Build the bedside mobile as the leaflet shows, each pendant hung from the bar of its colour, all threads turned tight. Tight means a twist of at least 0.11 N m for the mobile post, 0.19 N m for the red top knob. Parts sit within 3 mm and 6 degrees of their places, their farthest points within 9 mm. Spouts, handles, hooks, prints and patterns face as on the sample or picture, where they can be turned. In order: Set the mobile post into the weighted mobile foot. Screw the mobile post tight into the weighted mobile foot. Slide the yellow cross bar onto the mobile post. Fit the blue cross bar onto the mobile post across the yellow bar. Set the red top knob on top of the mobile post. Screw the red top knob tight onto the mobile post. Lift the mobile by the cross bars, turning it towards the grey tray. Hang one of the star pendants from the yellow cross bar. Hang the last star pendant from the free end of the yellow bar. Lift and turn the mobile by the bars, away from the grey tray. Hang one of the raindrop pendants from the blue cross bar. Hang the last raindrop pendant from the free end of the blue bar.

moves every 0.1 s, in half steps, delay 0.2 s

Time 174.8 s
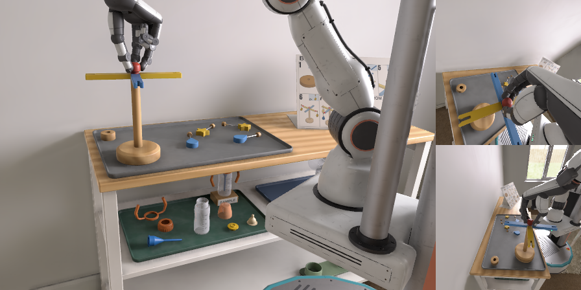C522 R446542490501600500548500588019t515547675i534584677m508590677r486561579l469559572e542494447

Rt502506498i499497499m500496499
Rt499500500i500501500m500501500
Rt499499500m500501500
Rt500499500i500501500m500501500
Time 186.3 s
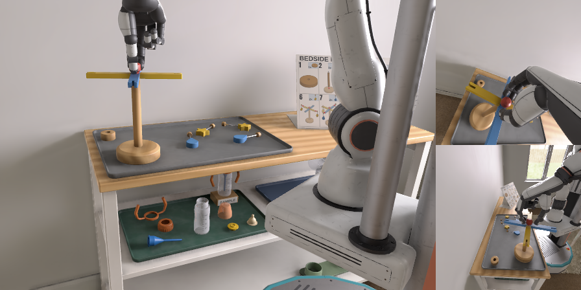C522 R447543491499600499488501599036t521537677i534595678m509595677r486557592l470556584e566483446

R503498497500454500500
R503498497502470501500
hold
R502500494500498500500
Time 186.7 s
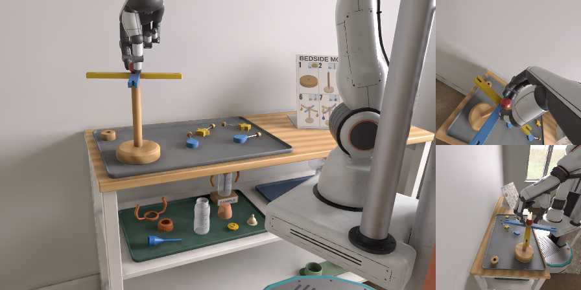C522 R447543492501600499459501591036t521537677i534595678m509595677r486557593l469556585e573481446

hold
hold
Rt500502500i500498500
Rt500505500i500494500m500496501
Rt500505500
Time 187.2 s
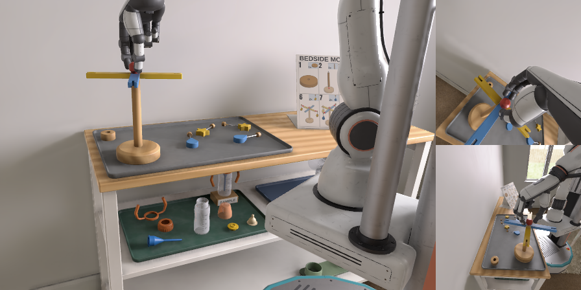C522 R447542492500600499457501590036t521537677i534595678m509595677r486557593l469556585e575481446

Rt500505500i500494500m500495500
Rt500499500i500494500m500494500
Ri500494500m500494500
Ri499500500m500495500
